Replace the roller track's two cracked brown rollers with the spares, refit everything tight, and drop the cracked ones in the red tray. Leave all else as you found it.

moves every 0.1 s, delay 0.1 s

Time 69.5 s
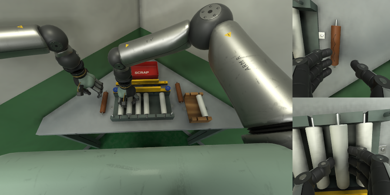C559 R475644327500600494400500496024t500479644i523521646m500521646r477520646e540537321 L428628333501600500400501497038t500528645i523473646m500473646r477473647e375531288 E498559

R501504497
R501501499502500500500
hold
hold
Rt500523490i500487495m500486495r500486495
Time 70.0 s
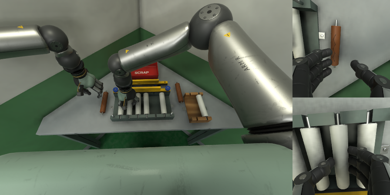C559 R475646326500600500400500496024t500479644i523520646m500520646r477520646e540537321 L428628334501600500400501497038t500528645i523473646m500473646r477473647e375531288 E498559

Rt500508498i500496499m500495499r500495499
Rt500499500i500501500m500501500r500501500
hold
Ri500501500m500501500r500501500
Rt500500499i500501500m500501500r500501500
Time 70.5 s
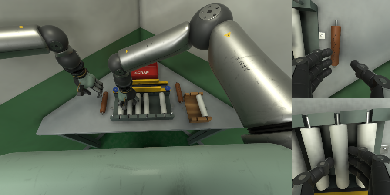C559 R475646327500600500400500496028t500476645i523522646m500522646r477522647e540537321 L428628334501600500400501497038t500528645i523473646m500473646r477473647e375531288 E498559

Rt500498500i500503500m500503500r500503500
Rt500497500i500504500m500505500r500505500
Rt500497500i500505500m500505500r500505500
Rt500498500m500505500r500505500
R500498498t500499500i500504500r500505500
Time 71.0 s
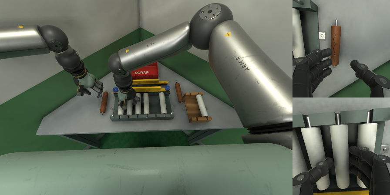C559 R476645327500600500400500496033t500474644i523525646m500524646r477524646e540537321 L428628334501600500400501497038t500528645i523473646m500473646r477473647e375531288 E498559

R500488498m500504500
R500474499m500504500
R504461500t500499500i500499500m500501500r500501500
R512457498t500498500m500499500r500499500
R528469498i500499501e527477499
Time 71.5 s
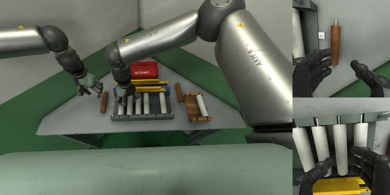C559 R478631326500600500400500496037t500473644i523527646m500528646r477528646e545528320 L428628333501600500400501497038t500528645i523473646m500473646r477473647e376531288 E498559

R543486498t500498501e539487501
R550496499e546494501
R551498499e544495498
R551499498
R552499498
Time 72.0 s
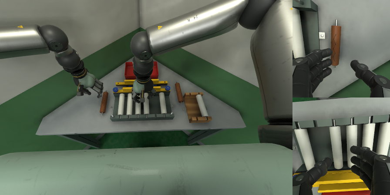C559 R502627326500600500400500496038t500471645i523527647m500527646r477527646e569523319 L428628334501600500400501497038t500528645i523473646m500473646r477473647e375531287 E498559

R551499498
R551499498e545499488
R551500498e544498485
R552500499e545499481
R551500498e543501479
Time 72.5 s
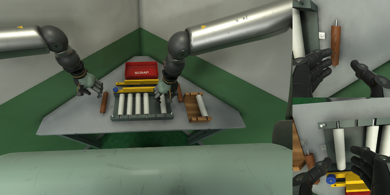C559 R530627325500600500400500496038t500471645i523527647m500527646r477527646e595522311 L427628334501600500400501497038t500528645i523473646m500473646r477473647e375531288 E498559

R550499498e541503477
R551499498e541503474
R550499499e538504472
R551499499e537506469
R550500498e534507468
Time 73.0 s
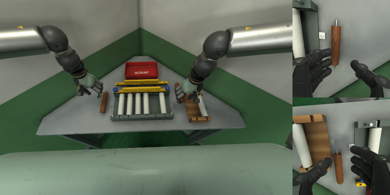C559 R557627325500600500400500496038t500471645i523527647m500527646r477527646e618524296 L427628334501600500400501497038t500528645i523473646m500473646r477473647e375531288 E498559

R550499498
R550500499
R545504499
R536509498
R520512499
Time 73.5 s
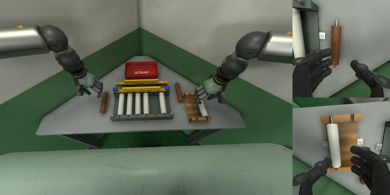C559 R580628324499600499400499496038t500471645i523527647m500527646r477527646e631529281 L427628334501600500400501497038t500528645i523473646m500473646r477473647e375531288 E498559

R505513499
R499508500
hold
hold
hold
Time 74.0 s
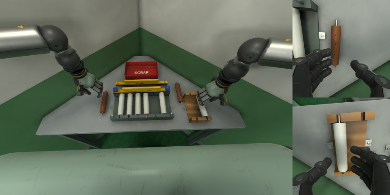C559 R584633324500600499400500496038t500471645i523527647m500527646r477527646e633532278 L427628334501600500400501497038t500528645i523473646m500473646r477473647e375531288 E498559

hold
hold
R500510498
R500520497499501500500
R500523497e498513508
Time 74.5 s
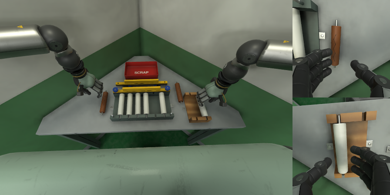C559 R584637324500600499400500496038t500471645i523527647m500527646r477527646e633534280 L427628334501600500400501497038t500528645i523473646m500473646r477473647e375531288 E498559

R500520498e499515506
R500516498e499512504
R499512499e497510505
R499506499e497508504
hold
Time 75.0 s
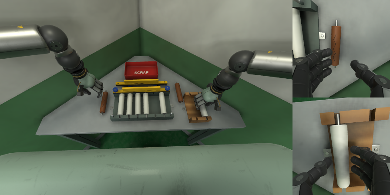C559 R583645323500600498400500497038t500471645i523527647m500527646r477527646e632540282 L427627334501600500400501497038t500528645i523473646m500473646r477473647e375531288 E498559

R500499499
hold
Rt500502500i500498500
Rt500505500i500495500m500496501r500496501
Rt500505500i500495500
Rt500505500i500495500m500496500r500496500
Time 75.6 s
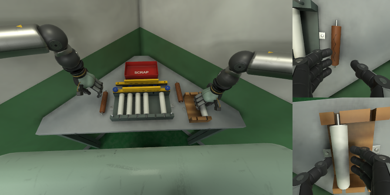C559 R583645323500600499400500497034t500474645i523524647m500526647r477526647e632540281 L427627334501600500400501497038t500528645i523473646m500473646r477473647e375531288 E498559

Rt500505500i500495500m500494500r500494500
Rt500505500i500495500m500494500r500494500
Rt500500499i500500499
Rt500508498i500496499m500497499r500497499
Rt500521491i500490496m500492496r500491496
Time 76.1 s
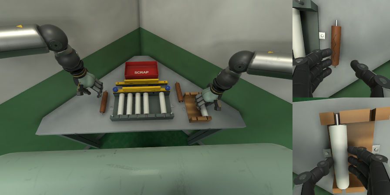C559 R583645324500600499400500497027t500476645i523521647m500521647r477521647e633540281 L427627334501600500400501497038t500528645i523473646m500473646r477473647e375531288 E498559

Rt500532485i500484495m500485494r500485494
R500498499t500533483i500482494m500483494r500483494
R500490499m500483494r500483494
R500479499
R499466500i500482493r500482493
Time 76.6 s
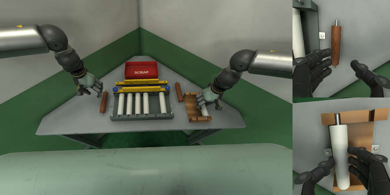C559 R584641323500600499400500497024t500479644i523520647m500521646r477521647e633539280 L427627334501600500400501497038t500528645i523473646m500473646r477473647e375531288 E498559

R495458499
R481462498500500499500
R465473497499500499500e482480524
R454486497e474482534
R447494498499500500500e468486539
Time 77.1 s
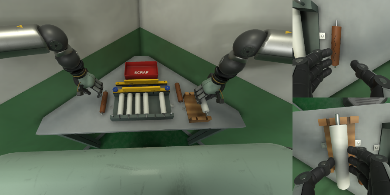C559 R570626323501600498400501497024t500479644i523520646m500521646r477521646e627531287 L427628334501600500400501497038t500528645i523473646m500473646r477473647e375531288 E498559

R446499496e464491539
R447499496499500501500e463493536
R447499496499500501500e459495535
R447499496e457497533
R448499497499500500500e455497530
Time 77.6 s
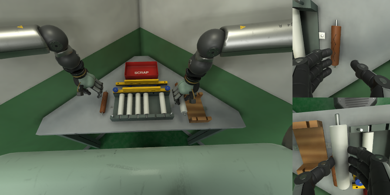C559 R544626322501600497400500497024t500479644i523520646m500521646r477521647e611527303 L427628334501600500400501497038t500528645i523473646m500473646r477473647e375531288 E498559

R447499497
R447499497499500501500
R450502497498500501500
R462513500494500500500
R478523503491500500500
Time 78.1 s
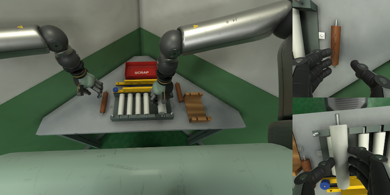C559 R515628321501600491400501497024t500479644i523520646m500521646r477521647e582529319 L428628334501600500400501497038t500528645i523473646m500473646r477473647e375531288 E498559

R491523504491500501500e484516507
R499518503493500501500
R501508501
hold
hold
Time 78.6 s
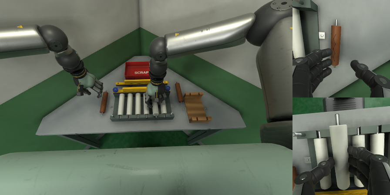C559 R512636323500598481400500497024t500479644i523520646m500521646r477521647e577534320 L427628333501600500400501497038t500528645i523473646m500473646r477473647e375531287 E498559

hold
hold
hold
R502499499
R503499499
hold
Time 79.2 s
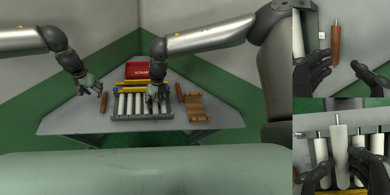C559 R513636323500598481400500497024t500479644i523520646m500521646r477521646e578534320 L428628333501600500400501497038t500528645i523473646m500473646r477473647e375531287 E498559

hold
hold
R501503499499500500500
R501508499498499500500
R501509499
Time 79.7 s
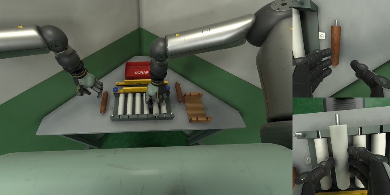C559 R513638323501598480400500497024t500479644i523520646m500521646r477521647e577536321 L428628334501600500400501497038t500528645i523473646m500473646r477473647e375531288 E498559

R501507502499500500500t500530485m500482493
R501504505
R500503508
R500502511501500500500
R500502511502500500500
